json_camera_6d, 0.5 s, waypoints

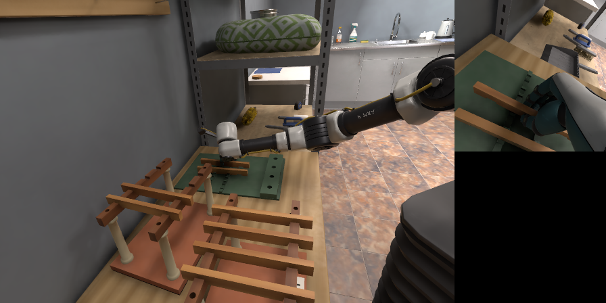R -19 44 1060, -16 83 53, 28 -48 83, 8, tips 15 35 125, 21 58 126, 4 59 125, -12 62 121, -28 57 110. Base. Camera 583, -9 -88 -47
{"arm": {"position": [-0.019, 0.044, 1.060], "rotation": [-0.947, -0.282, 0.151, 0.276, -0.481, 0.832], "gripper": 0.008, "thumb": [0.015, 0.035, 0.125], "index": [0.021, 0.058, 0.126], "middle": [0.004, 0.059, 0.125], "ring": [-0.012, 0.062, 0.121], "little": [-0.028, 0.057, 0.110]}, "base": [0.000, 0.000, 0.000]}

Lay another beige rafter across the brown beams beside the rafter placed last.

{"arm": {"position": [-0.040, -0.011, 0.986], "rotation": [-0.949, -0.279, 0.144, 0.269, -0.484, 0.833], "gripper": 0.000, "thumb": [0.016, 0.047, 0.121], "index": [0.020, 0.051, 0.123], "middle": [0.004, 0.057, 0.124], "ring": [-0.012, 0.062, 0.122], "little": [-0.028, 0.057, 0.109]}, "base": [0.000, 0.000, 0.000]}
